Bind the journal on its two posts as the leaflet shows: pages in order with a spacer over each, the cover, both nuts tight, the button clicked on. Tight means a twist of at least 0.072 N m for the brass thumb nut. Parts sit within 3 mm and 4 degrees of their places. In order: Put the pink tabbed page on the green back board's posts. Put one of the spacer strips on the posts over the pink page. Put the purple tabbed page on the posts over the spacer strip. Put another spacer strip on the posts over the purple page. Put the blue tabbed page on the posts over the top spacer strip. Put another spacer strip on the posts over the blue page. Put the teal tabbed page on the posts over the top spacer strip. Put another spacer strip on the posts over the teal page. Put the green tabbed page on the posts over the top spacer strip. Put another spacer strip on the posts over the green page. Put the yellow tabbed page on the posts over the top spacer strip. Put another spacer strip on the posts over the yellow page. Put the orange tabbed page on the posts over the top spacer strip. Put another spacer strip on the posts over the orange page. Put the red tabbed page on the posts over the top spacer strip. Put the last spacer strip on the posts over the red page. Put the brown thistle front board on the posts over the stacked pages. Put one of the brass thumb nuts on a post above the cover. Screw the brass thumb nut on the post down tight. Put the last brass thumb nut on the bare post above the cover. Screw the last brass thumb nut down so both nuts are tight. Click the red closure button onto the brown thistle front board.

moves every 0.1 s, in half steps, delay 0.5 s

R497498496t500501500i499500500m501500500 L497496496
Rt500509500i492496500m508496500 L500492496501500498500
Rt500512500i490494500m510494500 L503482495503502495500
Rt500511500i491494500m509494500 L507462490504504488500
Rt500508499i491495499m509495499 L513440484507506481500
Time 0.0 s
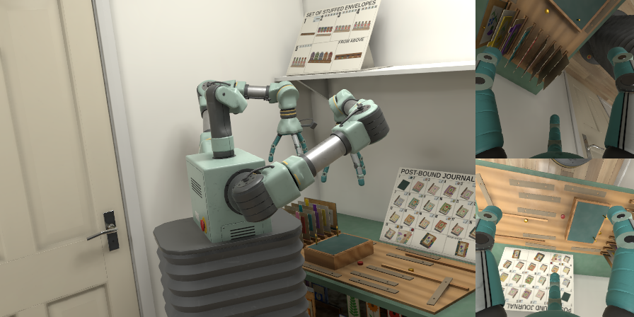C510 R580605693500600500473500596142t500418647i571541647m429541647e583553623 L542596764500600500527500404142t500582647i571459647m429459647e471530769

Rt500506500i491495500m509495500 L516418477509508473500
Rt500505500i491495500m509495500 L516402472512510468500
Rt500506500i490494500m510494500 L514392469513512466500
Rt500507500i490494500m510494500 L510388467515512465500
Rt500508500i490494500m510494500 L503388463515512465500
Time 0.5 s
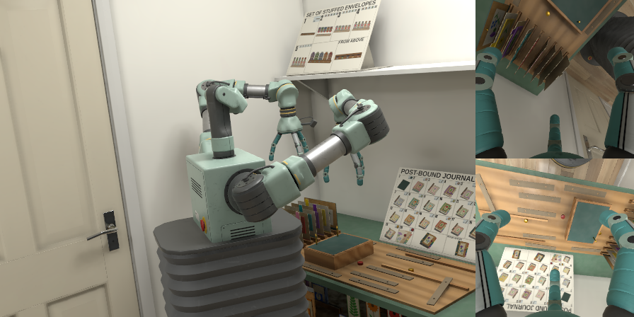C510 R580605693500600500473500596125t500430647i561535647m439535647e583553623 L542594764503600501526500404142t500582647i571459647m429459647e470530768

Rt500508500i490494500m510494500 L498388461515512465500
Rt500508500i490494500m510494500 L490388459514512464500
Rt500508500i490494500m510494500 L484388456515512465500e458494481
Rt500508500i489494500m511494500 L479390453515512465500
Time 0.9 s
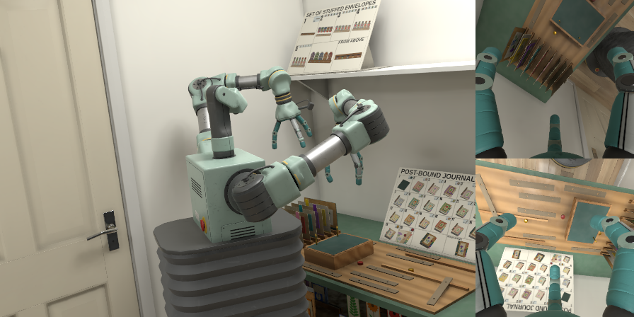C510 R580605693500600500473500596103t500437647i550529647m450529647e583553623 L546578760521598506521502402142t500582647i571459647m429459647e464526765

Rt500511500i489494500m511494500 L473392452515512465500
Rt500512500i489494500m511494500 L467394450515512465500
Rt500512500i489494500m511494500 L460394446517512466500
Rt500512500i493496500m507496500 L453398442517510466500
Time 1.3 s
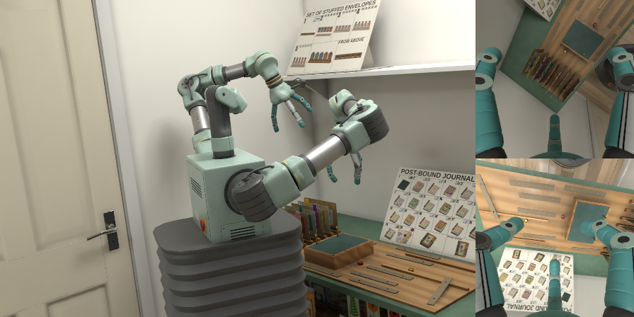C510 R580605693500600500473500596081t500446647i540523647m460523647e583553623 L547561755539591512516506401142t500582647i571459647m429459647e455523760

Rt500512500i495497500m505497500 L447400441517510466500
Rt500513500i496498500m504498500 L443406440517510466500
Rt500502499i497498499m503498499 L437408439517510466500
Rt500506497i489493495m511493495 L433414437519510467500
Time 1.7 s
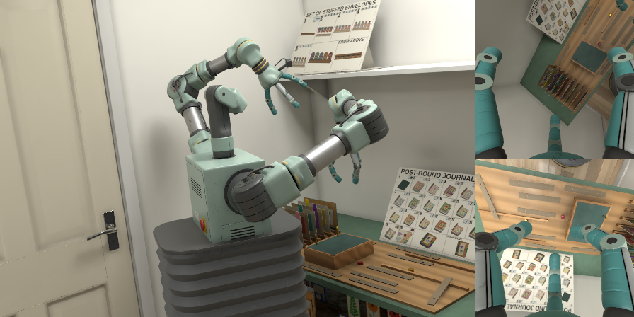C510 R580605693500600500473500596051t500459647i526515647m474515647e583554623 L543539746561578517510514401142t500582647i571459647m429459647e447523756

Rt500504500i499499500m501499500 L428418434519510467500
Rt500508498i493496496m507496496 L423422431519510467500e455516482
Rt500513495i486492492m514492492 L418428431519510467500
Rt500500501i504502502m496502502 L415434430519510467500
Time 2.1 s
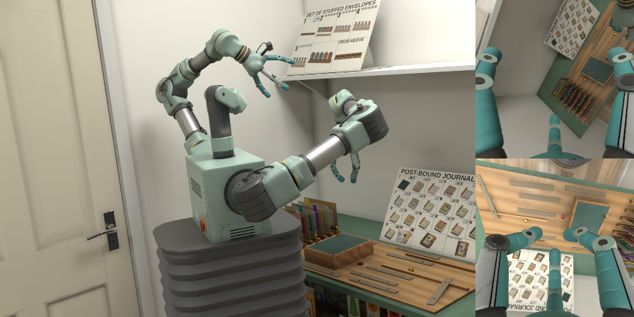C510 R580605693500600500473500596029t500474647i518511647m482511647e583554623 L535521737577561520507522403142t500582647i571459647m429459647e437523751

Ri508505504m492505504 L410440430519510467500
Rt500494504 L405446427521510468500
L403450426521508468500
L399458424521508468500
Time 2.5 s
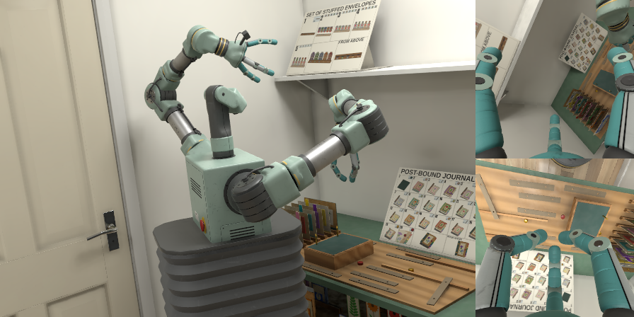C510 R580605693500600500473500596016t500481646i513507645m487507645e583554623 L523507726588542521507532405142t500582647i571459647m429459647e428525746

L399464424521508468500
L396472422521508468500e461534485
L395478424521508468500
L393486423521508468500
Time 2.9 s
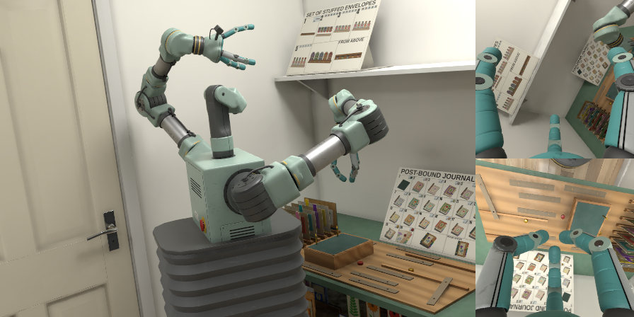C510 R580605693500600500473500596019t500481646i515508646m485508646e583554623 L508495714596521519509541409142t500582647i571459647m429459647e419530743

L391494424521508468500
L390502421523506469500
L390508421523506469500
L391516422523506469500
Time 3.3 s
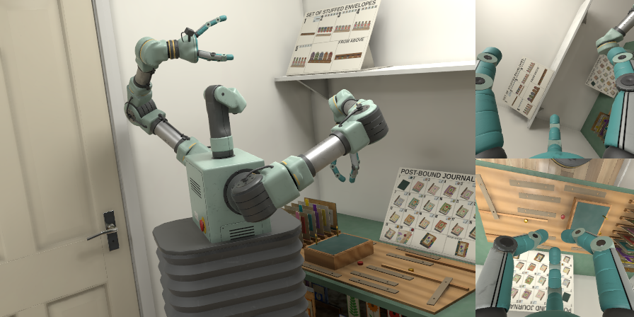C510 R580605693500600500473500596022t500481647i516510646m484510646e583554623 L490488701599499515514550415142t500582647i571459647m429459647e410535738

L393522423523506469500e469546486
L394530426523504469500e471546487
L396538427523504469500
L396546427523504469500
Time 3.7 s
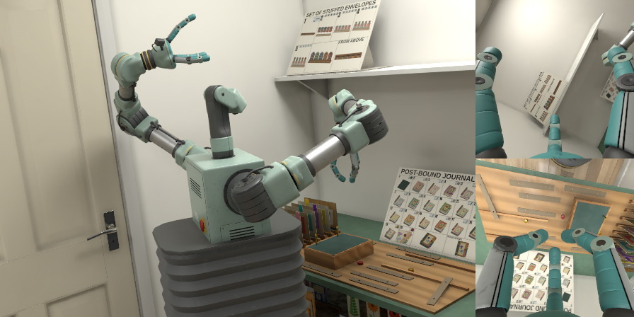C510 R580605693500600500473500596022t500481647i516510646m484510646e583554623 L471486688597478509520557421142t500582647i571459647m429459647e403543735

L398552428523504469500
L399558429523504469500
L403564430524504470500
L408572433524504470500e480556490
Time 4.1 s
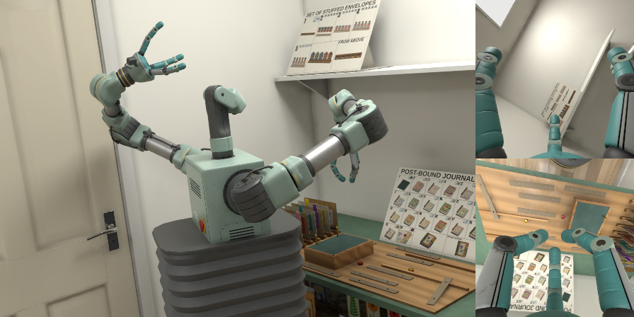C510 R580605693500600500473500596022t500481647i516510646m484510646e582554623 L452489675591459502530563428142t500582647i571459647m429459647e397551732

L412578435524502470500e483554489
L421580440522502471500
L430576444520502474500
R499496497 L446562457517502480500
